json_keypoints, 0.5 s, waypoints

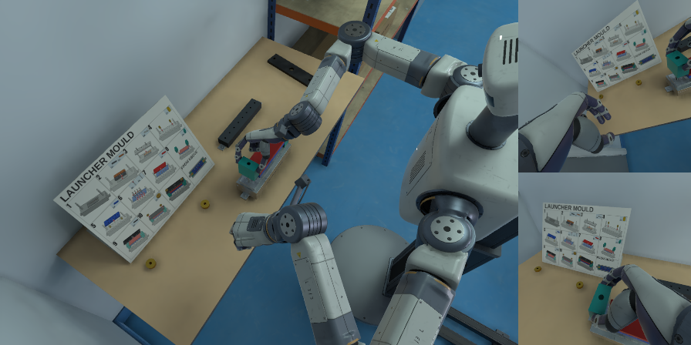R 563 81 157, 10 57 -82, 98 -19 -1, 53, tips 14 12 125, 23 79 126, 7 79 126, -10 43 56, -22 42 50. L 450 320 243, -1 0 -100, -100 -9 1, 23, tips 14 -28 125, 24 -65 125, 6 -66 126, -10 -40 66, -22 -39 60. Base. Camera 324 591 1045, 19 -48 -86, -93 -37 0
{"right": {"points": [550.7, 13.0, 254.8, 527.0, 87.7, 157.0, 598.4, 74.1, 156.3], "thumb": [14.2, 11.8, 124.5], "index": [23.5, 79.4, 125.6], "middle": [6.5, 79.5, 125.6], "ring": [-10.5, 43.2, 55.7], "little": [-22.0, 41.7, 50.5]}, "left": {"points": [450.6, 319.4, 363.3, 428.4, 317.7, 243.5, 470.9, 321.5, 243.2], "thumb": [14.5, -27.8, 124.6], "index": [23.7, -65.0, 125.0], "middle": [5.9, -65.9, 125.7], "ring": [-10.0, -39.9, 66.0], "little": [-21.5, -39.1, 59.5]}, "base": [0.0, 0.0, 0.000]}

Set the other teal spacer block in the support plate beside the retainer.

{"right": {"points": [550.5, 13.3, 205.8, 534.1, 86.7, 107.9, 591.2, 75.8, 107.4], "thumb": [15.5, 30.3, 122.0], "index": [23.0, 70.2, 124.5], "middle": [6.4, 69.0, 123.1], "ring": [-10.7, 43.4, 55.6], "little": [-21.3, 40.9, 50.9]}, "left": {"points": [450.7, 319.5, 363.3, 428.4, 317.8, 243.4, 471.1, 321.6, 243.1], "thumb": [14.6, -27.3, 123.8], "middle": [5.9, -66.3, 124.9], "ring": [-10.0, -39.9, 65.8], "little": [-21.1, -39.2, 58.9]}, "base": [0.1, 0.0, 0.000]}
